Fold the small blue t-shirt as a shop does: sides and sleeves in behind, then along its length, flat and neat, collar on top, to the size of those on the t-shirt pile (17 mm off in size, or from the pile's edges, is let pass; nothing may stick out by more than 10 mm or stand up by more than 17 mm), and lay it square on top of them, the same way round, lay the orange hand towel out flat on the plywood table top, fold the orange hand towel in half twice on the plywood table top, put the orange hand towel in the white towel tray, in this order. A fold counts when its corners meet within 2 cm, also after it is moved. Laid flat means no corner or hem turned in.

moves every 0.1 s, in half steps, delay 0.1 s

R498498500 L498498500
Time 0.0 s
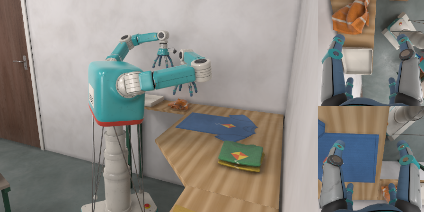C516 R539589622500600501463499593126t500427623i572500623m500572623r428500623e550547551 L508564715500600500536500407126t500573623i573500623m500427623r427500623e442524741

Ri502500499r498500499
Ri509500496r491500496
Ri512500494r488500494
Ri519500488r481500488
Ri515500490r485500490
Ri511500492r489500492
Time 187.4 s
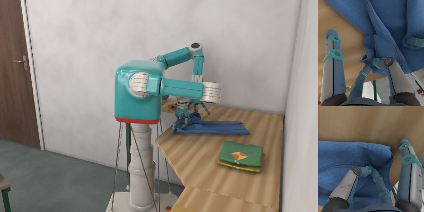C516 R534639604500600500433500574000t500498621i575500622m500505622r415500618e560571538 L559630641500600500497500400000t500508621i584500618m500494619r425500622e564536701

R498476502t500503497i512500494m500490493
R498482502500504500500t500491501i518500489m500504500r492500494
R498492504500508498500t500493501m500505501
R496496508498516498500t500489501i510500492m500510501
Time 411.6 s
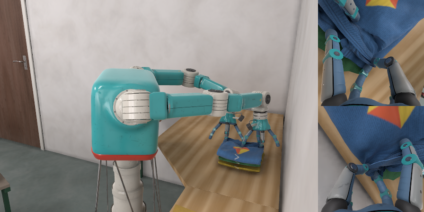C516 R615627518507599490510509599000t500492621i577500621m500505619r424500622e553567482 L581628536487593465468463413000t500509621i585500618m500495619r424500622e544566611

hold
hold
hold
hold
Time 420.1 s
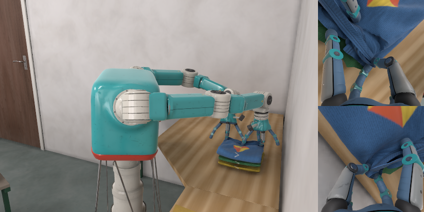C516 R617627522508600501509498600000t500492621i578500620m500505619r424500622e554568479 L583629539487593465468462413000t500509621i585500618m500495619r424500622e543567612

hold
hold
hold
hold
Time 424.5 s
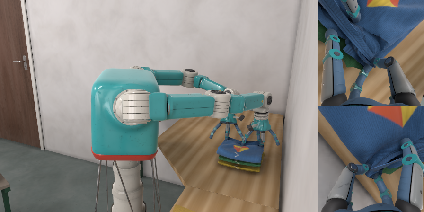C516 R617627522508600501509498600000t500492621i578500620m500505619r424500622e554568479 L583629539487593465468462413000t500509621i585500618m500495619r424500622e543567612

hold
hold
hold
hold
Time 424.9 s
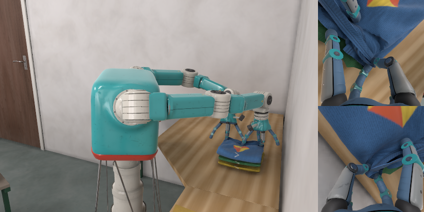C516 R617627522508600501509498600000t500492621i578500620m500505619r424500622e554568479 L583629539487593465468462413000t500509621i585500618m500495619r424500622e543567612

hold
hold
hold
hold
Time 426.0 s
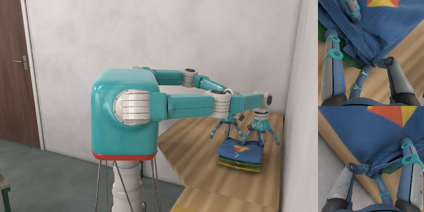C516 R617627522508600501509498600000t500492621i578500620m500505619r424500622e554568479 L583629539487593465468462413000t500509621i585500618m500495619r424500622e543567612

hold
hold
hold
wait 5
R500500502 L496494502
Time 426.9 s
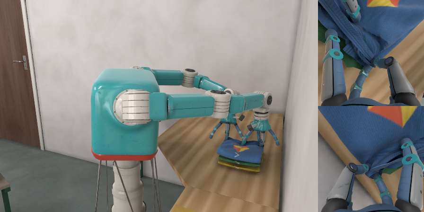C516 R617627522508600501509498600000t500492621i578500620m500505619r424500622e554568479 L583629539487593465468462413000t500509621i585500618m500495619r424500622e543567612

R500498502t500520486m500475479 L496492504504502498500t500480485m500524480
R500496504502500498500t500515490m500480486 L498490508510502497500t500484489m500519486
R501494510504500498500t500513491m500483488 L497488510516500493500t500485490m500517488
R501496514508500498500t500509495i503500499m500489493r495500498 L499490510521498491500t500490494i503500498m500511493r495500498
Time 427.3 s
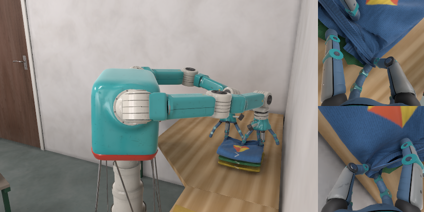C516 R617626523508600502509497600000t500492621i577500621m500505620r424500622e554567479 L583628540489595471466469411000t500509622i585500618m500495619r424500622e543564612

R501496516510500497500t500500499i510500494m500501500r487500493 L503492514523500491500t500500498i507500495m500498500r486500492
R501496510508500498500t500492501i515500491m500512503r484500490 L504494508520500493500t500508501m500488504r484500490
R500498504506500498500t500490502i514500490m500513504r487500491 L500496502516500495500t500509501i509500492m500486504r486500490
R498498504t500490502i511500492m500512503r491500493 L498496502512500495500t500508502m500487504r490500493
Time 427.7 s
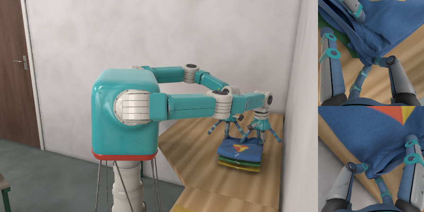C516 R617626526510599508509491599014t500486622i590500614m500513622r410500614e555568476 L583627543495599485465484408014t500515622i591500613m500487622r410500613e545559609

R500498500502500500500t500496501i507500494m500506501r493500495 L498496500510500497500t500503501m500494502r494500495
R500496504504500500500i504500497m500502500 L500496500508500496500i506500495
R502496508506500498500 L502498506508500496500
R505498510510498499500m500499500 L503500510508500496500i503500497m500501500
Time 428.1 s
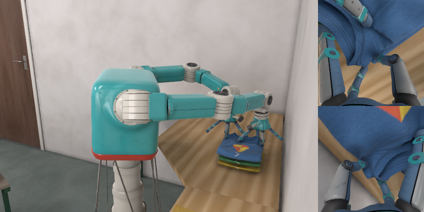C516 R617626526510599511509488599024t500482623i596500608m500519623r404500609e555568476 L584627543497600491465491407024t500518623i594500611m500481624r405500609e545558607

R507498516512498499500 L507500514508500496500i502500498
R507498520514500499500 L509498519508500496500
R507496522514498499500 L511498521508500496500i503500497
R503498520512498499500 L509498521
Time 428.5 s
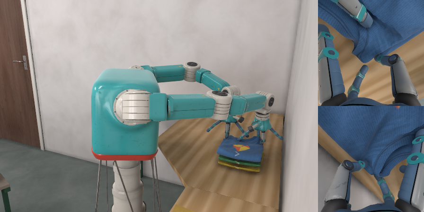C516 R620626530510597521508478597023t500481623i597500608m500518623r405500610e553568480 L586627547500600499465499406023t500518623i594500610m500482623r404500608e545557606

R499496520510500499500e489502521 L507496522
R499488518508500498500e493496516 L507486522502500500500
R497476518506500498500 L505474520
R497466516t500501500 L501466520
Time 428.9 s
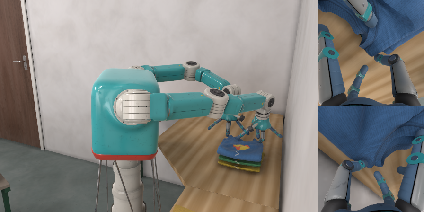C516 R620625534511596527507472596023t500481623i597500608m500518623r405500610e552568483 L588626552500600500465500406023t500518623i594500610m500482623r404500608e545556608

R495462512502500500500 L497466520
R494462508e506484494 L491464520498500500500
R492466502496500502500e507480484 L485466519494500502500
R486466497492500502500e511482483 L483466519492500504500
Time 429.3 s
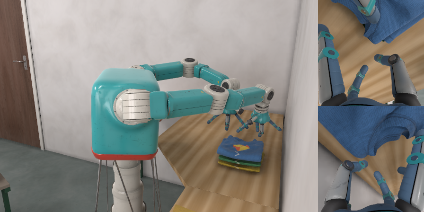C516 R619617537511596527507472596022t500482623i597500608m500518623r405500610e552564483 L586618556500600498465498406023t500518623i594500610m500482623r404500608e542551614

R482462495490502503500e511478485 L479468519492500504500
R484466497492502504500 L479470513492500502500
R484480497492500502500 L481480509494500504500
R490488499 L490488505
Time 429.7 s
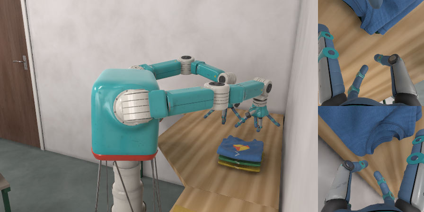C516 R616611536509597521508478597022t500482623i597500608m500518623r405500610e553560481 L583613559498600493465492407023t500518623i594500610m500482623r404500608e539550619

R498494496
R498496498
hold
hold
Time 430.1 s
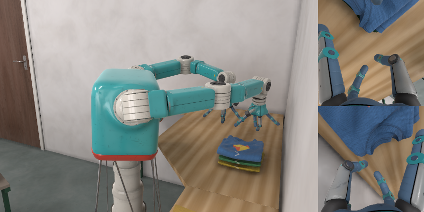C516 R615611536509598520508479598022t500482623i597500608m500518623r405500610e554559480 L582612560497600492465491407023t500518623i594500610m500482623r404500608e538549620

R498488494500498502500
R499478486500496504500t500499500m500501500
R495468476498492504500
R490462465498490506500t500498500m500502500
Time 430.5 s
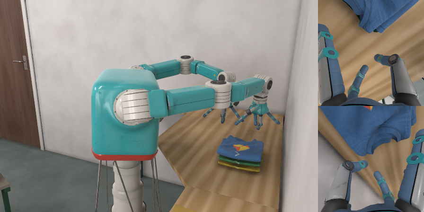C516 R615607533506598520505480598023t500482623i597500608m500518623r405500610e555557477 L582612560497600492465491407023t500518623i594500610m500482623r404500608e539549620

R484464459498490506500
R481470455496490506500t500498500m500502500
R475478450496490504500
R469484446494490504500
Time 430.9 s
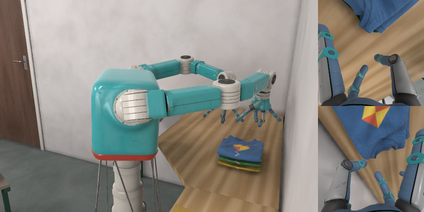C516 R612601525502598517499483598027t500480623i597500608m500520623r405500610e559555467 L582612560497600492465491407023t500518623i594500610m500482623r404500608e539549620

R458488435492490504500t500499500m500501500
R448490431490490501500t500499500m500502500
R438492424488490499500t500499500e502488402
R430492422486490499500t500498500e493484405 Le500494498
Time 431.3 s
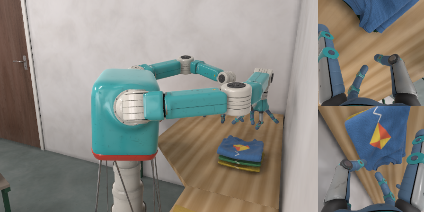C516 R601599508500600510491490599030t500479623i597500608m500522623r405500610e562553442 L582612560497600492465491407023t500518623i594500610m500482623r404500608e539549620

R427492418486490501500t500499500e489488407
R429492418488488501500t500499500m500501500e483492413
R431496418492488502500t500499500e477490413
R434496420494490500500e471492412
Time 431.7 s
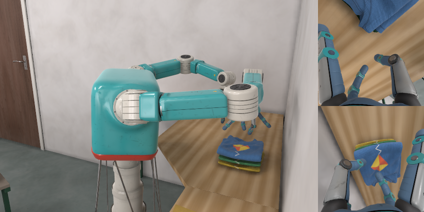C516 R588599492500600502484498599032t500477623i597500608m500522623r405500610e559551427 L582612560497600492465491407023t500518623i594500610m500482623r404500608e539548620

R436498422496490500500
R438500424498490502500m500501500
R442500423500490502500
R442504423500490502500
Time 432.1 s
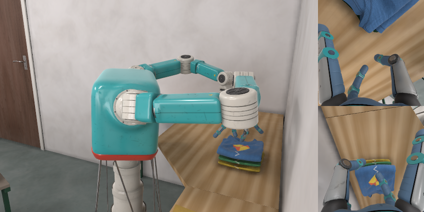C516 R573599473501600500476500597033t500477623i597500608m500523623r405500610e550550404 L582612560497600492465491407023t500518623i594500610m500482623r404500608e539548620

R442506421500490502500
R444508421500490502500t500499500
R444510421500490500500
R446510425500490500500
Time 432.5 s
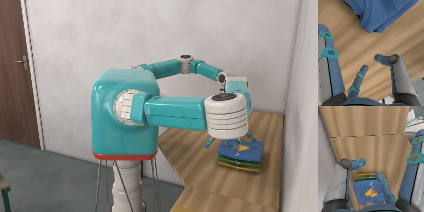C516 R563601457500600500470500595034t500476623i597500608m500524623r405500610e540550391 L582612560497600492465491407023t500518623i594500610m500482623r404500608e539548620

R455508437500492500500
R468506456500494502500
R483502477
hold
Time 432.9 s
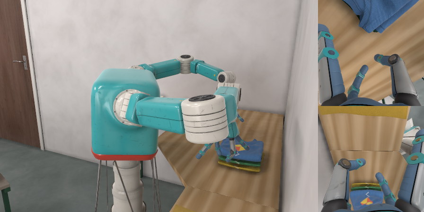C516 R554603445500600500465500594034t500476623i597500608m500524623r405500610e525548380 L582612560497600492465491407023t500518623i594500610m500482623r404500608e539548620

R498498500
hold
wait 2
L498498502494496500500
L498502504488490501500m500499500
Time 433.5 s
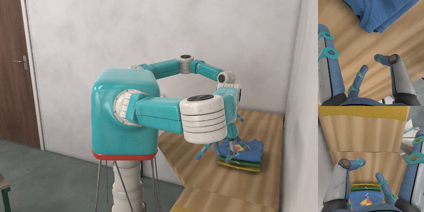C516 R554603445500600500465500594034t500476623i597500608m500524623r405500610e524547379 L582612560497600492465491407023t500518623i594500610m500482623r404500608e539548620

L496504506484484501500
L496506504480478501500t500501500
L496508504476476503500
L498508504476478503500m500499500
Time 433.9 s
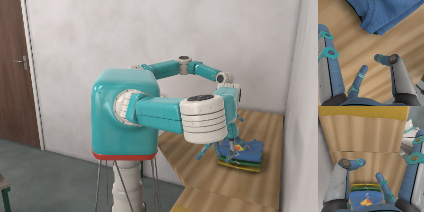C516 R554603445500600500465500594034t500476623i597500608m500524623r405500610e524547379 L582614560498598480476480405024t500518623i594500610m500482623r404500608e536551625

L498508504476480501500
L496510502476478501500t500501500
L496510502476478501500
L498510502476480499500
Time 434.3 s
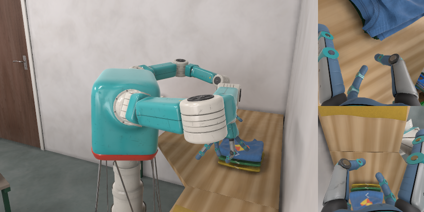C516 R554603445500600500465500594034t500476623i597500608m500524623r405500610e524547379 L581616560502592460494461408026t500520623i594500610m500481624r404500608e530557634

L498510502476480499500
L500510500476480499500m500499500
L498512498476480499500
L500512496476480499500
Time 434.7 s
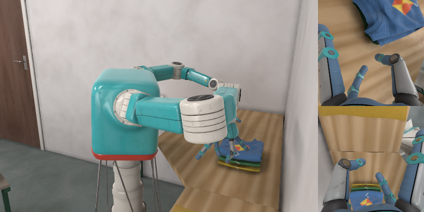C516 R554603445500600500465500594034t500476623i597500608m500524623r405500610e524547379 L582619560509583445507445417026t500520623i594500610m500480624r404500608e524562640

L500512494474482497500
L500512492474482497500t500501500m500499500
L501512490476480497500
L503512490476482497500
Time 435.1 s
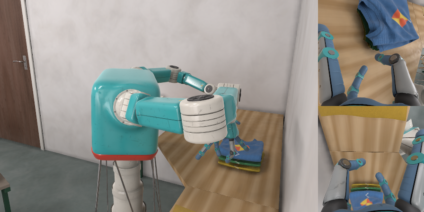C516 R554603445500600500465500594034t500476623i597500608m500524623r405500610e524547379 L582621559518573434516432429027t500520623i594500610m500480624r404500608e521567643

L502512492480486497500
L500508494486490497500
L500502494492494498500
hold
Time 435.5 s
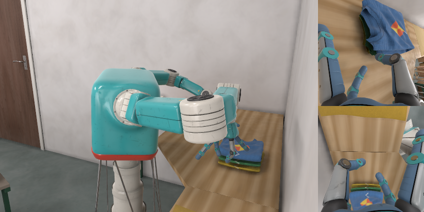C516 R554603445500600500465500594034t500476623i597500608m500524623r405500610e524547379 L583624556528562426522421442029t500521623i594500610m500479624r404500608e517573645

hold
hold
L500502496
L503508488t500499500m500501500
L507512480
